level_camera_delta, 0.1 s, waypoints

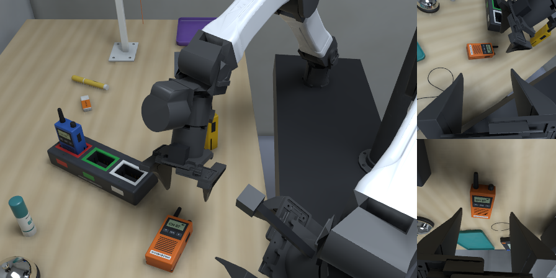R -35 575 510, -16 91 -38, 94 2 -35, 75. L 41 464 330, -50 63 59, 47 -37 80, 75. Camera 671, 0 66 75, 100 -1 0

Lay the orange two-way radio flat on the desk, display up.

R515469519501500500499 L500500500
